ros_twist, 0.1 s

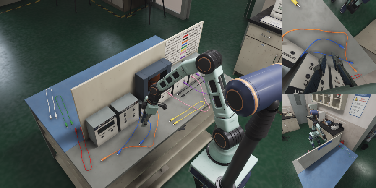R 499 97 932, 15 22 -96, -83 55 0, 24. Base. Camera -171 751 2096, 52 -49 -70, -68 -73 0

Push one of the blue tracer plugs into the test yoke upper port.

twist: {linear: {x: -0.034, y: 0.062, z: -0.021}, angular: {x: -0.03, y: 0.00, z: 1.06}}
gripper: {position: 0.024}
cmd_vel: {linear: {x: 0.000, y: 0.000}, angular: {z: 0.00}}
